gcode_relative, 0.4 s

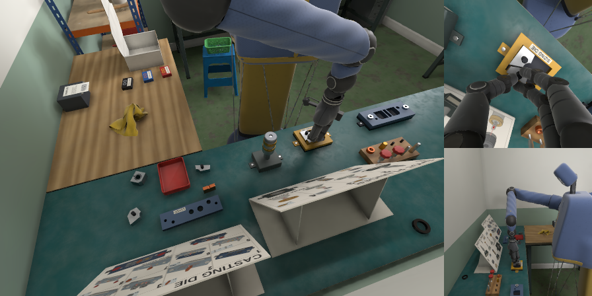R 493 102 56, -3 2 -100, -78 63 4, 0, tips 0 -11 175, 15 12 178, -15 0 174. Base. Camera 1044 -218 721, -60 -5 -80, -1 100 -5

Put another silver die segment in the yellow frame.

G91 G1 X1.8 Y-4.0 Z-3.5 A-1.3 B-1.6 C1.6 S0.0
